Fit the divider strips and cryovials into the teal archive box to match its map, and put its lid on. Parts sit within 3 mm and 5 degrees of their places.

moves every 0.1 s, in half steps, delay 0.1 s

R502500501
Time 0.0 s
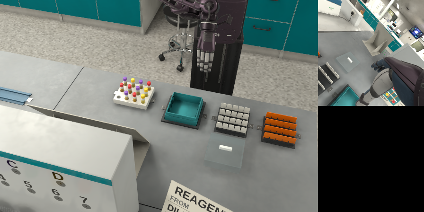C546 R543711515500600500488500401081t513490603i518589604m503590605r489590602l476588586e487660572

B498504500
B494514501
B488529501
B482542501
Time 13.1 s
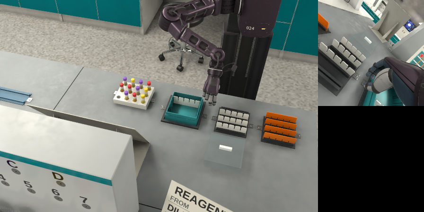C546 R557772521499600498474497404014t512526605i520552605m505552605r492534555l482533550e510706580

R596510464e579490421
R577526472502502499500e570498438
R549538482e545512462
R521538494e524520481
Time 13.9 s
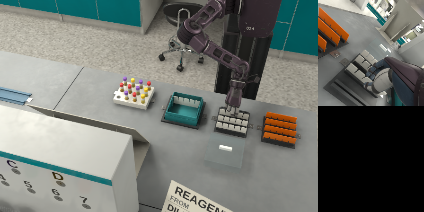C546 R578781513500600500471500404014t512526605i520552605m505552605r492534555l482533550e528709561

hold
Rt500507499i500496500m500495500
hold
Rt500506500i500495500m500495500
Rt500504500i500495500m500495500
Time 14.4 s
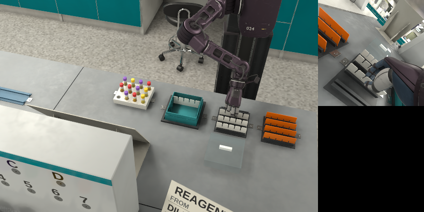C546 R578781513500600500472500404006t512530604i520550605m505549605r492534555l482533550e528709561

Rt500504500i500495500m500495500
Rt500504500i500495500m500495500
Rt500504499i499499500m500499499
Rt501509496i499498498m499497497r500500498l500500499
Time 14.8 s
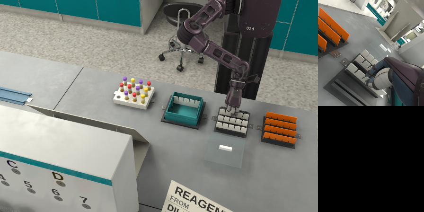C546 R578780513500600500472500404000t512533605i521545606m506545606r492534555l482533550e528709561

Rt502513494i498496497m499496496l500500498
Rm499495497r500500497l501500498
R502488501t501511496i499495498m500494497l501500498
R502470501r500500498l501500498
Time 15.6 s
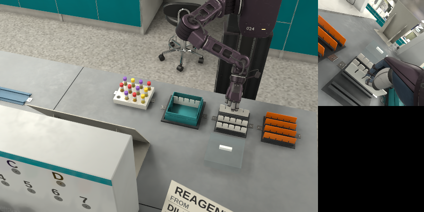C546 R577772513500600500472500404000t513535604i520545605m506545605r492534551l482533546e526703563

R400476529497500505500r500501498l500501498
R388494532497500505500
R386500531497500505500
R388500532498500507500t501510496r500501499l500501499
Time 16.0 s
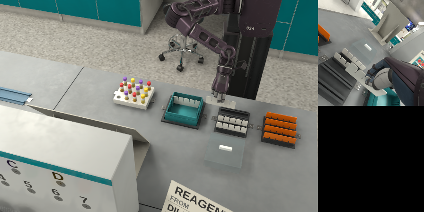C546 R559765518497600498472497404000t513535604i520545605m506545605r492535549l482534544e514697577

R390498530497500505500
R390498531497500505500
R403500526497500505500
R425502521
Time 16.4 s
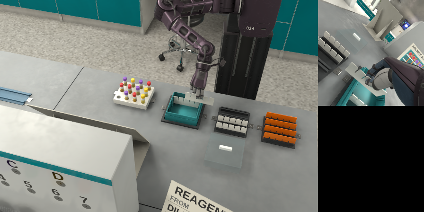C546 R537765524494600496472495404000t513535604i520545605m506545605r492535548l482535543e502702596

R452506514499500504500
R477510507e493520521
R490512503
hold
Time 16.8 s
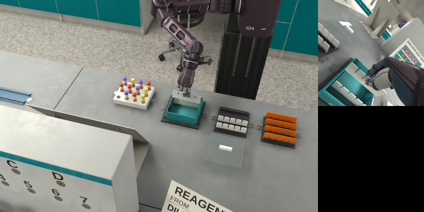C546 R526766527492600495472493404000t513535604i520545605m506545605r492535548l482535543e499705605

hold
hold
R504504501502500499500
R504512501504500501500
R504514501
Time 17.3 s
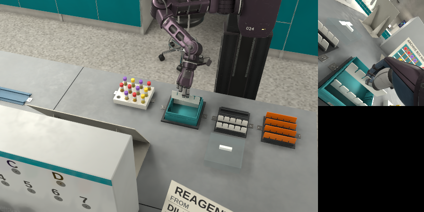C546 R525767527492600495472493404000t513535604i520545605m506545605r492535548l482535543e498706606

R504514501
R504512501
R504512501
R502514499499500498500
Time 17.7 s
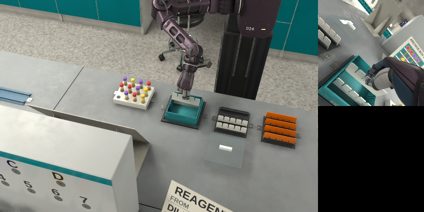C546 R526770527491600497472495404000t513535604i520545605m506545605r492535548l482535543e499707604

R500518500
R499528502498500494500
R499534502498500492500
R499540502497500490500
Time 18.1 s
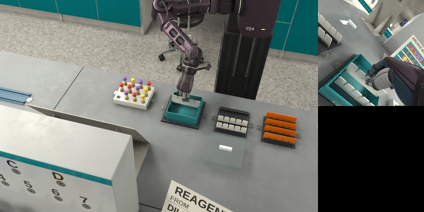C546 R526774527493600497472495404000t513535604i520545605m506545605r492535548l482535543e499708604

R499538502
R501524502
R502510501
hold
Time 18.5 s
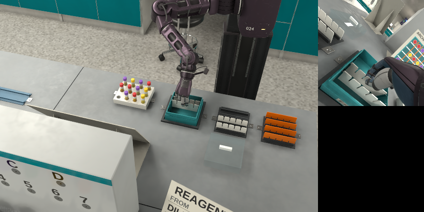C546 R525781527497600496472495404000t513535604i520545605m506545605r492535548l482535543e499711604

hold
Rt501505498i499497499m500497499
R502500499t500500501i500499500m500499500
Rt500498500i500502500m500502500
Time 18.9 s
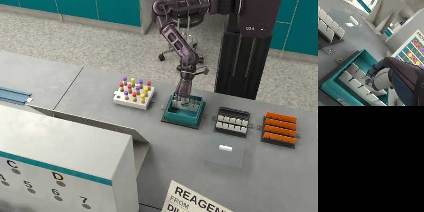C546 R525781527497600495472495404000t513534604i520545605m506545605r492535548l482535543e499711604

Rt500496500i500505500m500504500
Rt500495499i500507500m500507500r500500501l500500501
Rt500494500i500505500r500500503l500499503
Rt500496500r500499503
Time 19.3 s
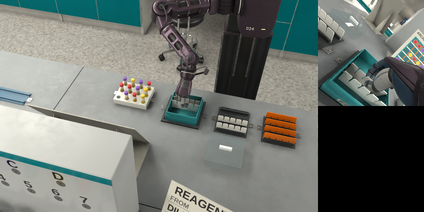C546 R525781527497600496472495404008t512530604i520551605m506550605r492535548l482535544e499711604

Rr500497503l501499504
R500492500r500498503
R501482502r500499503l500499503
R513468496l500499502
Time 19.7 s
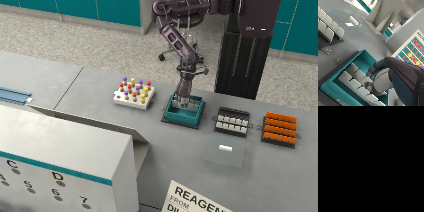C546 R525780527497600496472495404013t512527604i520552605m506552605r492533553l482533548e499711604

R534454486
R559456473501500498500r500500501l500500501
R583472462e529476425
R601490452504500499500r500501501
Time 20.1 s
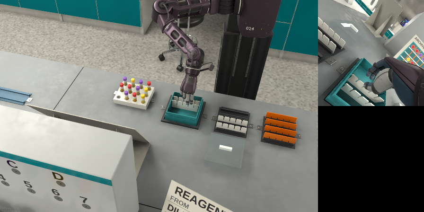C546 R532773524498600496472496404013t512527604i520552605m506552605r492533554l482532550e500708601

R607498451
R607500451504500499500
R605498453
R605500453501500498500e571496413
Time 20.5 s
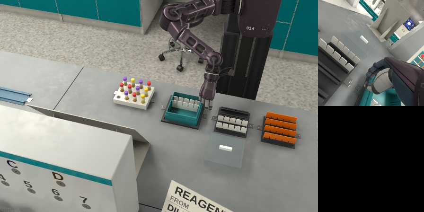C546 R550772515499600498472498404013t512527604i520552605m506552605r492534555l482533550e509706582

R605500453501500498500e580496417
R594510458
R574528468502500499500
R546538480
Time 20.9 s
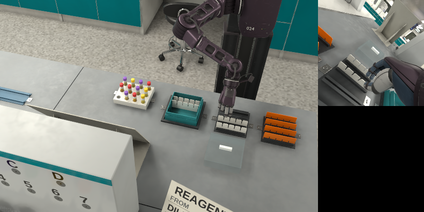C546 R571774505500600500472500404013t512527604i520552605m506552605r492534555l482533550e523705565

R523538491
R506526500
R501514504
hold
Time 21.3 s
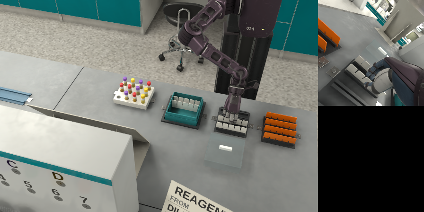C546 R575780503500600500472500404013t512527604i520552605m506552605r492534555l482533550e529710561

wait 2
Rt500504500i500496500m499495500
hold
Ri500496500m500495500
Rt500503500i500496500m500495500
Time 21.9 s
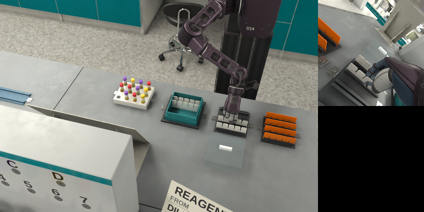C546 R575781503500600500472500404007t513529604i520549605m505549605r492534555l482533550e529711561

Rt500503500i500496500m500495500
Rt500503500i500496500m500495500
Ri500496500m500499500
Rt500503499i499499500m500498499
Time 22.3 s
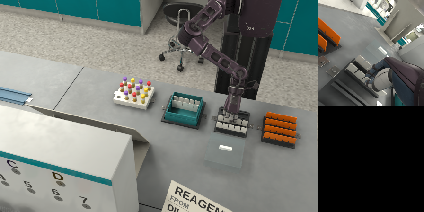C546 R575781503500600500472500404000t513532604i520545605m505544606r492534555l482533550e529711561

Rt501508497i499498498m500497497r500500498l500501498
Rt501512496i498497498m499495497l501500498
R502488501t501511496r500500497l501500498
R502470501i499495498m499494497l501500498
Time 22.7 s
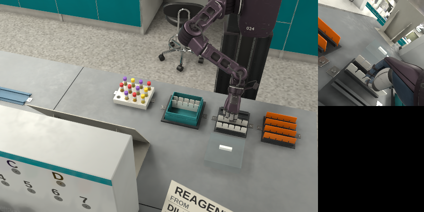C546 R575781503500600500472500404000t513533604i520544605m505544605r492534554l482533549e529711561

R497444503r500500498e488462510
R485422506r500500498l500500498e478450519
R461424515499500502500r500500498l500500498e462454534
R427448527497500505500e439470555
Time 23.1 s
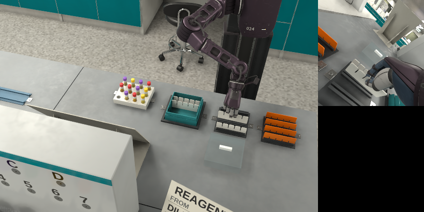C546 R574772504500600500472500404000t512534604i520544605m505544605r492534551l483533546e527705562

R400476537497500505500r500500498l500500498e430488568
R390492538497500505500e428498577
R390498538497500505500
R393500539497500505500r499501499l500501499
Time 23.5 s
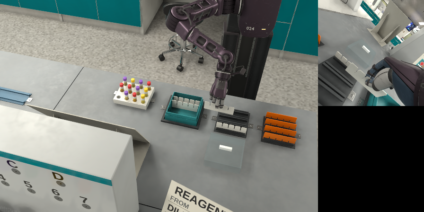C546 R557765509497600498472497404000t512534604i520544605m505544605r492534549l482533544e514701575

R393500539497500505500
R393498539498502507500
R404500534
R426502525497500505500r500501499l500501499
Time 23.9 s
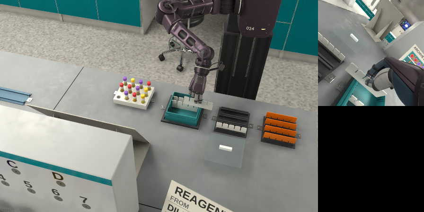C546 R535765517494600496472495404000t512534604i520544605m505544605r491534548l482534543e503704592

R453506518e486502539
R477510509e493502519
R492510502e498500507
hold
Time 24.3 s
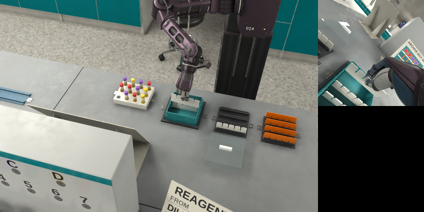C546 R524766521492600495472493404000t512534604i520544605m505544605r491535547l482535542e500705601

hold
hold
hold
R504500501504498501500
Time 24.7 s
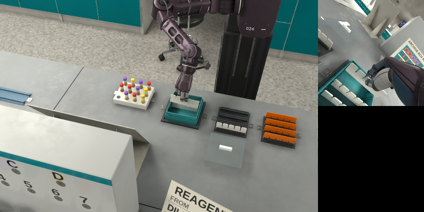C546 R524767521492600495472493404000t512534604i520544605m505544605r491535547l482535542e500705601

R504500499506496500500
R504504499
R502508499
R502512501
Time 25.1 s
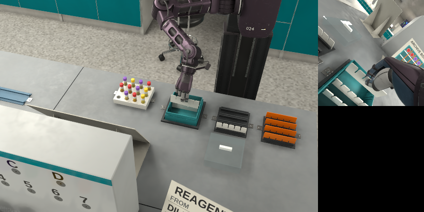C546 R524768521492600497474496404000t512534604i520544605m505544605r491535547l482535542e500705600

R502512501
R504512501
R504512499
R502514499
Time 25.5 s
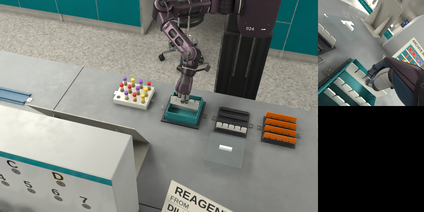C546 R524770521492600497474495404000t512534604i520544605m505544605r491535547l482535542e500706600

R501518502499500498500
R499526502498500494500
R497534503497500490500
R499540502498500492500
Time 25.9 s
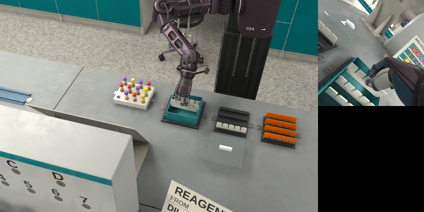C546 R524774521495600497474496404000t512534604i520544605m505544605r491535547l482535542e500707599

R501538502498500494500
R502526501
hold
hold
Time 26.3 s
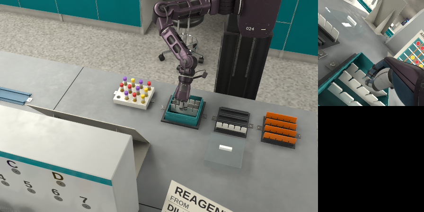C546 R523781521498600496474496404000t512534604i520544605m505544605r491535547l482535542e500710599

hold
Rt500505498i499498499m500497498
R502498499t500501500i500499500m500499500
Rt500498500i500502500m500502500
Rt500496500i500504500m500504500
Rt500494500i500506500m500508500r500500501l500500501
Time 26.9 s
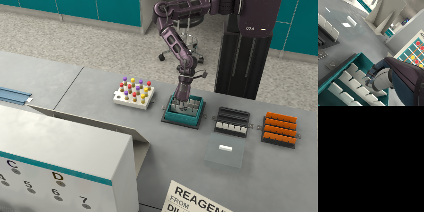C546 R524781521498600496474496404000t512532604i520545605m505545605r491535547l482535542e500710599

Ri500506500r500498503l500498504
Rr500499505l500499503
Rl501499505
R501494502m501500500r500500502
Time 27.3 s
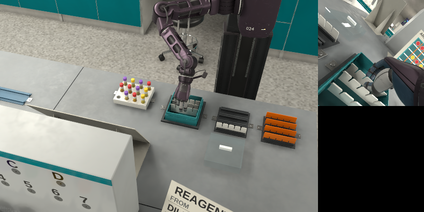C546 R524781521498600496474496404013t512527604i520551605m505552605r492534550l481534545e500710599

R501482502r500500502l501499503
R513468494l500499502
R533454484r500500502l500500501
R560458468r500500502l500500501e520476453
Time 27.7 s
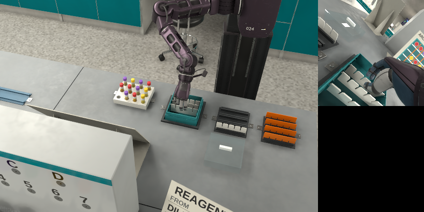C546 R524778521498600496474496404013t512526604i520552605m506552605r492534553l482533549e500709600

R581474456502500499500
R597490447504502499500
R605498445
R605500445502502499500
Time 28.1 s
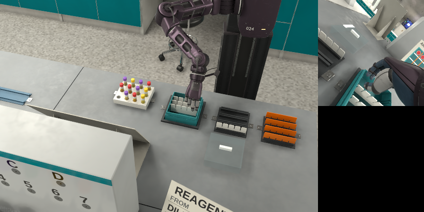C546 R538772513499600497473497404013t512526604i520552605m506552605r492534555l482533550e506706587

R604498447502500499500e567498414
R602500448502500499500e574494418
R604500447501502498500
R593510453
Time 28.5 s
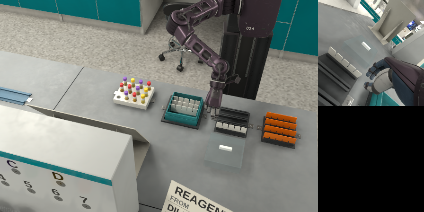C546 R557772502499600499472499404013t512526604i520552605m506552605r492534555l482533550e519705570

R572526463
R545538477500500500500
R523538491
R506526500
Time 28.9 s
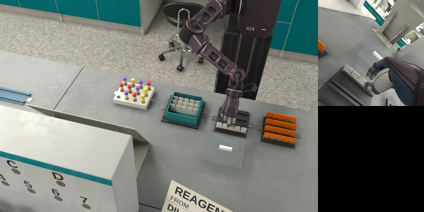C546 R572777494500600500471500404013t512526604i520552605m506552605r492534555l482533550e531709559

R501512502
R501504502
hold
hold
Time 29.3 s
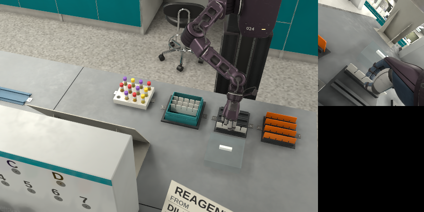C546 R572781493500600500471500404013t512526604i520552605m506552605r492534555l482533550e532711559

Rt500504500i500497500m500495500
hold
Rt500504500i500497500m500495500
Rt500504500i500497500m500495500
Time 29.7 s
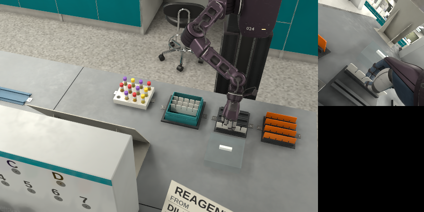C546 R572781493500600500472500404007t512529604i520550605m506548605r492534555l482533550e532711559

Rt500504500i500497500m500495500
Ri500496501m500495500
R502496501t500499500i500496500m500499499
R502480501i500495500
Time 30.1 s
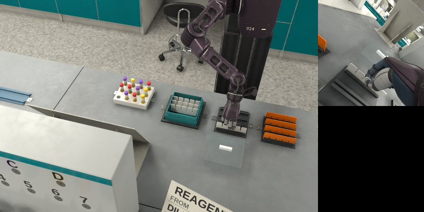C546 R572781493500600500472500404001t512532605i520546606m506544606r492534555l482533550e532711559

R501458502t501505498i499499499m499496498e497468503
R491430507t501511497i499498498m499494498r500500498l500500498
R475418513499500502500t501514496i499497498m499493498l501500498
R443434527t501512496i499495498m499494497r500500498
